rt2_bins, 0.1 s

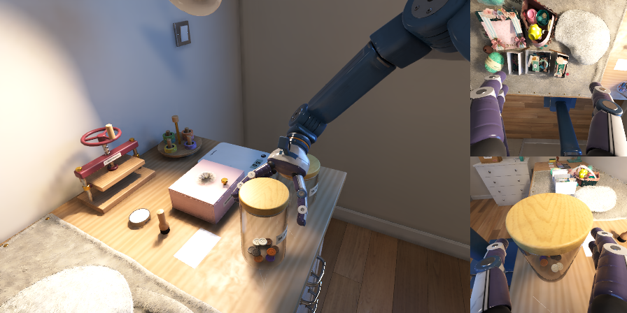R 488 -306 133, 4 89 -45, 100 -5 1, 126, tips 0 -75 146, 12 74 147, -12 74 147. L 665 225 359, 2 0 -100, 0 -100 0, 126, tips 0 75 145, 12 -74 147, -12 -74 147. Camera 320 86 522, 45 -72 -53, -87 -50 -5

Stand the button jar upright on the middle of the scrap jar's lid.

0 128 131 125 128 128 128 0 128 128 128 128 128 128 128 128 128 128 128 128 128 128 128 0 128 128 128 128 128 128 128 128 128
